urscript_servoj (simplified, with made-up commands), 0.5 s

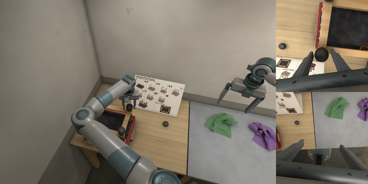R joints 113 9 -90 80 -69 97 -108, 602 32 516, 0 0 -100, 0 -100 0, 128. L joints 81 80 -86 94 -92 85 -139, 516 605 251, 0 0 -100, -44 90 0, 62. Torso joints 842. Base. Camera -44 301 1176, 59 25 -76, 42 -91 3
right: servoj([1.9660, 0.1646, -1.5704, 1.3953, -1.1978, 1.6991, -1.8861])
right: rq_move(0)
left: servoj([1.4087, 1.3901, -1.4973, 1.6480, -1.6118, 1.4839, -2.4238])
left: rq_move(132)
set_torso([0.842])
set_base([0.000, 0.000, 0.0000])

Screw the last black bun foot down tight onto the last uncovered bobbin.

right: servoj([1.9658, 0.1659, -1.5704, 1.3963, -1.1979, 1.6988, -1.8862])
left: servoj([1.4806, 1.3785, -1.4403, 1.6589, -1.5877, 1.6115, -2.3732])
set_base([0.000, 0.000, -0.0005])
